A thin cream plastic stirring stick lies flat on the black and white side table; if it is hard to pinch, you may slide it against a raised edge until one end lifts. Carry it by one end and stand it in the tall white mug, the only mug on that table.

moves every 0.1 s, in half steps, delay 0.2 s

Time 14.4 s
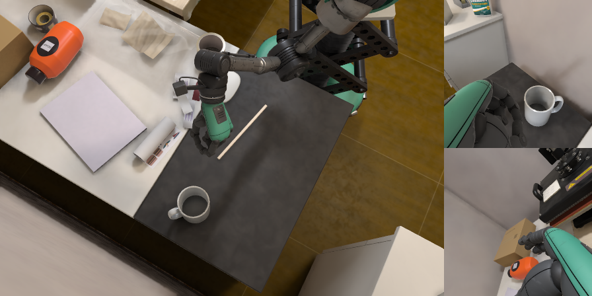C572 R473700477444505417418508556096t515488623i521606624m504606625r487607622l472604602e577741547 L488729328454585477442490581000t517460606i520449608m507457567r490459560l479460554e552740396

L543556535511492481500t500513500i498485500m500500506r500500502
L550572540515490476500m500500505r500500502l500500502
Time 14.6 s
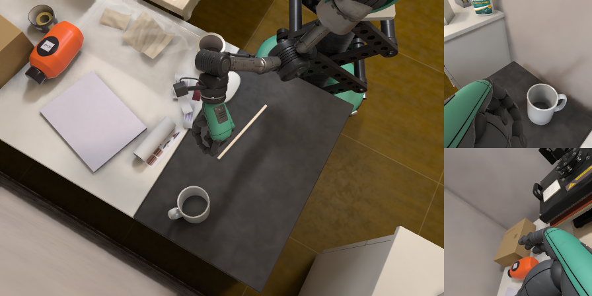C572 R473700477444505417418508556096t515488623i521606624m504606625r487607622l472604602e577741547 L491732330457588479440490579000t517464606i519444607m507457569r490459561l479460555e554741397

L550584540517488472500t500505500r500500502
L545592538518488471500t500501500r500500502l500500502
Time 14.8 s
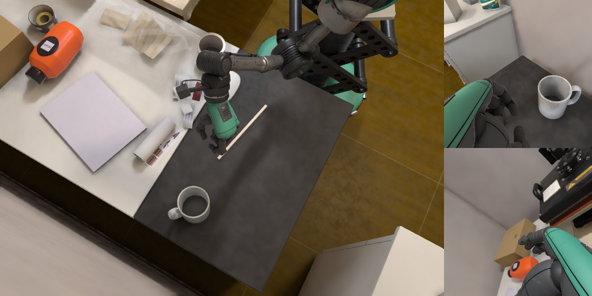C572 R473700477444505417418508556096t515488623i521606624m504606625r487607622l472604602e577741547 L496739334465592482437491577012t517472606i518434608m507457573r490459562l479460556e557743400

L540602533518488471500r500500502l500500502e527512519
L532604526517488472500i500501500r500500502e518508513
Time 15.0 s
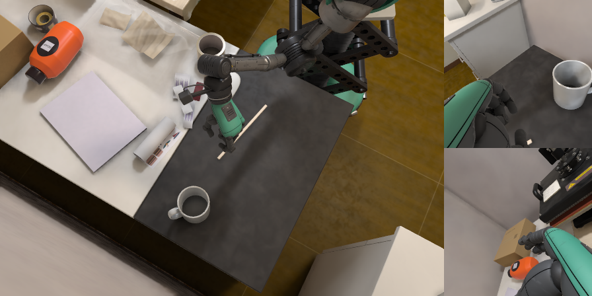C572 R473700477444505417418508556096t515488623i521606624m504606625r487607622l472604602e577741547 L501749338475596486433494574014t517473606i517433608m507457574r490459564l478460557e560744403

L521602516516488474500t500499500e506502507
L513592510515490476500
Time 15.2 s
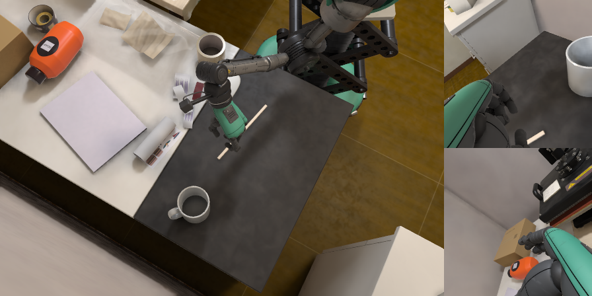C572 R473700477444505417418509556096t515488623i521606624m504606625r487607622l472604602e577741547 L505757341483598490430495571013t517473606i517433608m507457574r490459565l478460558e561745404

L506572505513492482500l501501501
L501550503508496488500
